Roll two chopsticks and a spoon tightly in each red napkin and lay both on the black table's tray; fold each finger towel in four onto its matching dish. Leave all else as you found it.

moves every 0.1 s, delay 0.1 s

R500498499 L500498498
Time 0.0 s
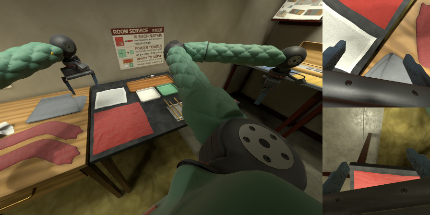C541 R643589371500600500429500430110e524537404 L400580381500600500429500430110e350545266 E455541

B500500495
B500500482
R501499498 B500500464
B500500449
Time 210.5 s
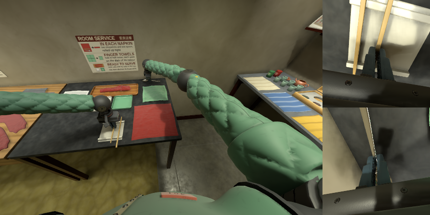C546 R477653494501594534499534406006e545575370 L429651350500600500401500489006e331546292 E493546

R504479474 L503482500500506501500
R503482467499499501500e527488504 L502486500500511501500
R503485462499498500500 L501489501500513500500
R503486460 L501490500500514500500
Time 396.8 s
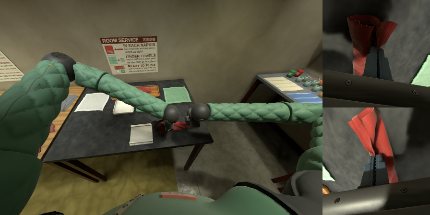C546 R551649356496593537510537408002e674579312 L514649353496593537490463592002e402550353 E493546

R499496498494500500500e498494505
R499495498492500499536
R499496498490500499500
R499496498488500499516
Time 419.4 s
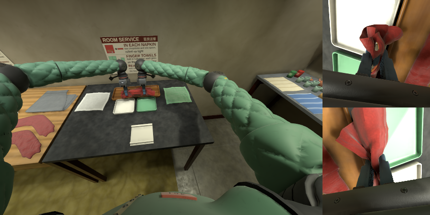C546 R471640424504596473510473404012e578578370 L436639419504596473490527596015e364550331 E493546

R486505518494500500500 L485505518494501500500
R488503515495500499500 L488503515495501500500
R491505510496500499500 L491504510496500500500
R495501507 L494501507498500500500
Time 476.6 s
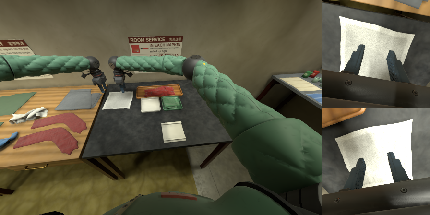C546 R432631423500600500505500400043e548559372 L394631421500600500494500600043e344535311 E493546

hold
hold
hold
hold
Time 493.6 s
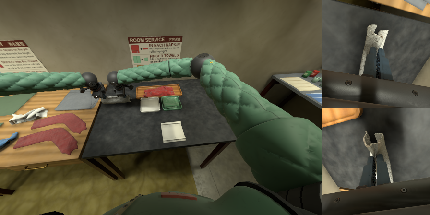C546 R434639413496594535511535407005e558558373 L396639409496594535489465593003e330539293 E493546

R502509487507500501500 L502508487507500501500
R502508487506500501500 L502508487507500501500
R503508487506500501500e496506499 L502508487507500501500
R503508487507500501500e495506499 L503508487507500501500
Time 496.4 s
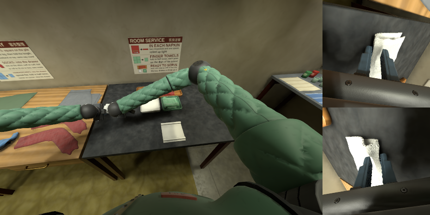C546 R436655391493576564509564424018e556566373 L398656386493576564491435576018e320556274 E493546

hold
hold
R501493494499500500500 L502494494499500500500e499505498
R502488489498500500505 L503488489498500500504e497501494
R505480483497500500500 L504481484497500499500e496495491
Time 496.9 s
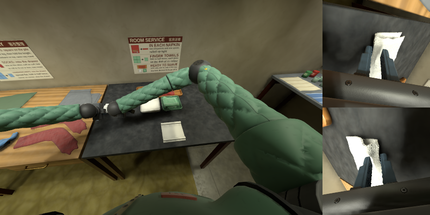C546 R436653389493577563509564423018e557564373 L398653385493577563491436576018e320554273 E493546

R510473482496501500505 L504475483496499498507e497489492
R521472484493501499500 L505477487493495496500e499489500
R531472491490500498505 L505481496491492494500
R538471497488500499500 L505484502489490493500
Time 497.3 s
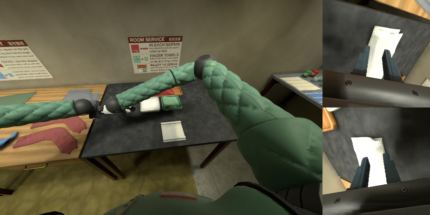C546 R442643383494582557509558419031e562559374 L400644380494582557485442580025e318551269 E493546

R539473499488500499504 L505484504489489493505
R541474500489500499500 L506484505489489493500
R542476499490500498500 L506486505490489493503
R545481500491500499500 L506490504492487493500
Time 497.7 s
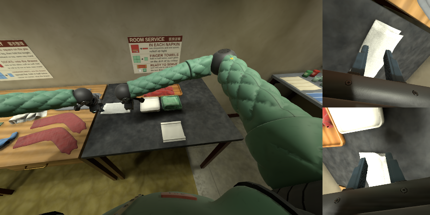C546 R458632383495590543510544411035e580553373 L401639382495590543467458585033e320547273 E493546

R546484501492500499505 L506492505494485494500
R547489503493500499500e542491491 L506495504494485495500e509495520
R547491504494500499500e542492489 L506495505494485496504
R547492503494500499500e542496487 L506496506494485496500
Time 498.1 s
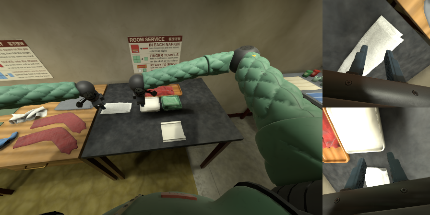C546 R476626384496594533511533406040e600548370 L403636384495594533447469579037e322545279 E493546

R548492503494501499505e542498486 L507496505495485495503e509502519
R548492503493501499500e542498484 L507497505495485495500e509500519
R548490504493500499500e541496483 L507494506495485495500
R547495503494500499500e540501482 L507499505494485495500
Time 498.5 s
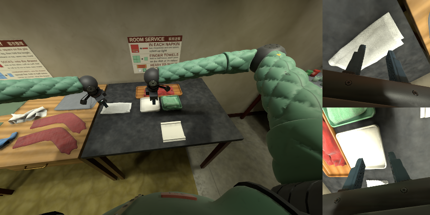C546 R495623385497597525510525404045e618545363 L406635386495597525429479568040e325543285 E493546

R548492504494500499505e537500481 L507497506494485495505
R548494504494500499500e536501480 L506498506494485495500
R548494504494500499500e535500479 L507498506495485495500
R548495504495500499500e534502478 L507499505496485497500
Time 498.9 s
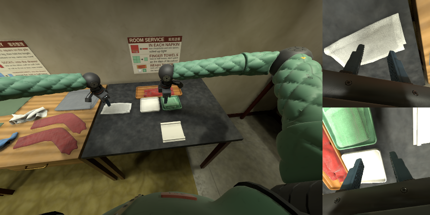C546 R514622387498599516511516402050e635545354 L408635389498599515415490552045e327543290 E493546

R549495504496500500503e533502476 L507499504497486498503
R548497504496500500500e532503476 L506500503497486499500
R549497504e531503475 L506500504497486499500
R548498504497500499500e528502476 L507500504497486499500
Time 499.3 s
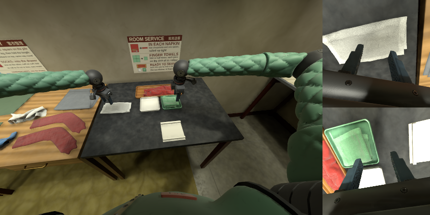C546 R534620389499599510511510401053e651544343 L410635391498599510406495534048e329544294 E493546

R549500504497500499503e526503476 L506502504497486499504
R548499505496500499500e525505476 L506502504497486499500
R548496505497500500500e524502475 L506500504497486498500
R546500504497500500500e521504477 L506503503497487498500
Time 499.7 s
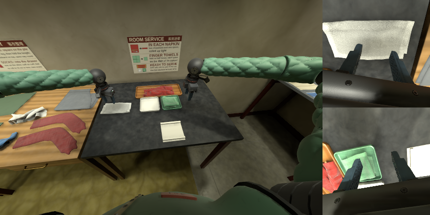C546 R554620391499600505511505401056e663544331 L412636393498600505401498514052e332544299 E493546

R545498504497501499503e517503480 L505500504498487499503
R542498504497501499500e515503482 L505501503498488499500
R538499503498500499500e513503484 L504502502498489499500
R528499502 L503501502498492499500
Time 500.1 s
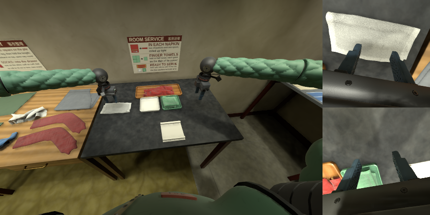C546 R571620393500600501510501401059e673546320 L414637395500600502400500496055e334545302 E493546

R519499501499500499500 L502500501499494499500
R509499500
L499499499500499500500
R499498499500500500500 L499499499
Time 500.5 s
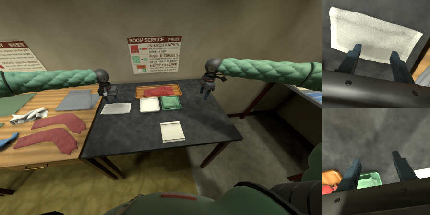C546 R579621394500600500511500401059e676547315 L415639396500600500401500489055e335546304 E493546

hold
L500498499
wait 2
R498498499 L498498499
R497498499
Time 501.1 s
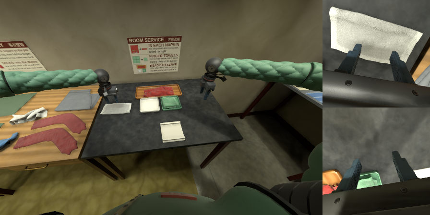C546 R578621394500600500511500401059e676547315 L415639396500600500401500489055e335546304 E493546

hold
hold
hold
L500501499
L500504499
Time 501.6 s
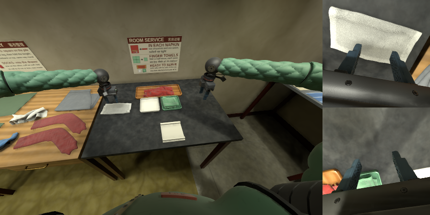C546 R578621394500600500511500401059e676547316 L415639396500600500401500489055e335546304 E493546

L500508500500501500500
L500511501
L500513501500502500500
L501515501500502500500
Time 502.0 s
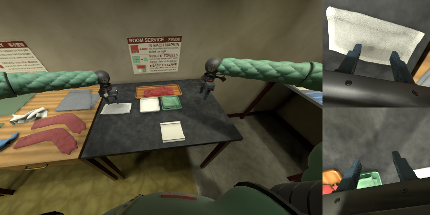C546 R578621394500600500511500401059e676547316 L415642396500600500400500490055e336547305 E493546

L501515501500502500500
L500515501
L500516501501502500500e507509509
L500516500e508509510
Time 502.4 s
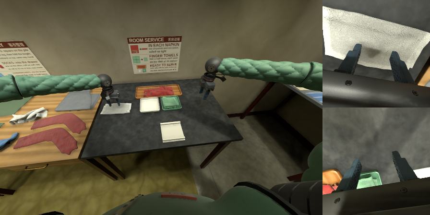C546 R578621394500600500511500401059e676547316 L415649397500600499400500493055e337551307 E493546

L500514500e508508510
L499512499
L500509499
L500506499
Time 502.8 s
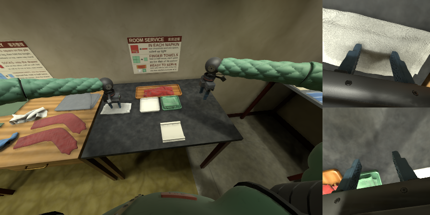C546 R578621394500600500511500401059e676547316 L416655398500600500400500494055e338552308 E493546

hold
hold
hold
L499500499
L499501499
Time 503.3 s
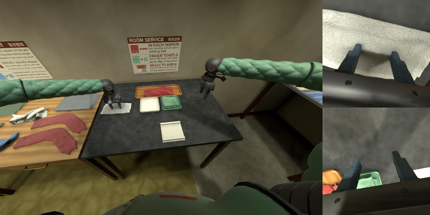C546 R578621394500600500511500401059e676547316 L416657398500600500400500494055e338553308 E493546

L499502499
L499502499
L499503499
hold
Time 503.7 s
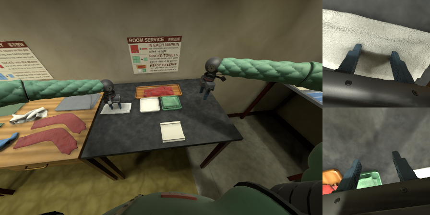C546 R578621394500600500511500401059e676547316 L416658398500600500400500494055e338554309 E493546

L499502499500500500494
hold
hold
hold
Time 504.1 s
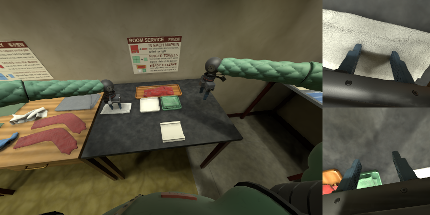C546 R578621394500600500511500401059e676547316 L416658398500600500400500494050e339554309 E493546

hold
hold
L499502498500500500495
hold
hold
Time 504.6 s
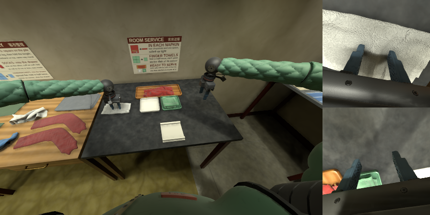C546 R578621394500600500511500401059e676547316 L416658398500600500400500494045e339554309 E493546

hold
L499502498500500500494
hold
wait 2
L499502499499500500495
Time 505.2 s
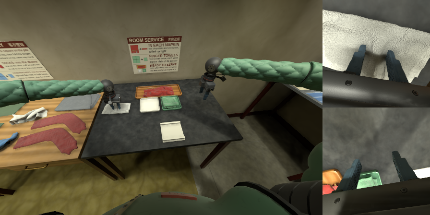C546 R578621394500600500511500401059e676547316 L416658398500600500400500494039e339554309 E493546

hold
hold
hold
L499502498500500500495
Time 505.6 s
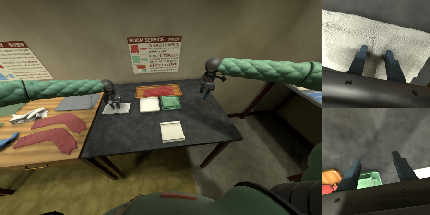C546 R578621394500600500511500401059e676547316 L416658398500600500400500494034e339554309 E493546

hold
hold
L499503498
L499502498500500500494
hold
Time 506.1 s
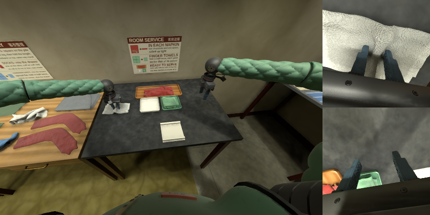C546 R578621394500600500511500401059e676547316 L416658398500600500400500494024e339554309 E493546

hold
hold
L499503498500500500495
hold
L499502499
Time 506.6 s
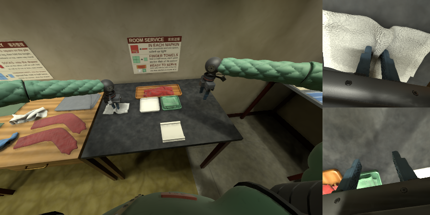C546 R578621394500600500511500401059e676547316 L416658398500600500400500494019e339554309 E493546

hold
L499502498500500500495
hold
hold
hold
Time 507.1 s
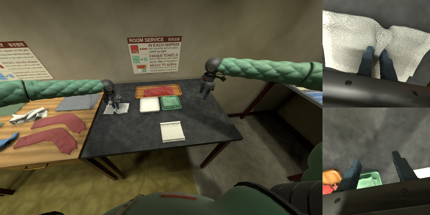C546 R578621394500600500511500401059e676547316 L416658398500600500400500494015e339554309 E493546

L498502498500500499495
hold
hold
L499503499
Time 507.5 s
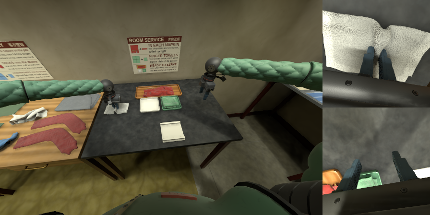C546 R578621394500600500511500401059e676547316 L416658398501600500400501494011e338554309 E493546

L499503499500500501495
hold
L498503498
hold
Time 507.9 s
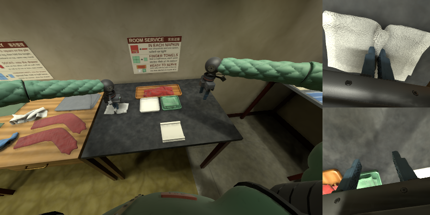C546 R578621394500600500511500401059e676547316 L416657398500600500400500494007e339554309 E493546

hold
L498502498
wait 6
L499503498
hold
hold
hold
L498502498
hold
hold
hold
hold
hold
L499503498
hold
hold
hold
L498502499
hold
hold
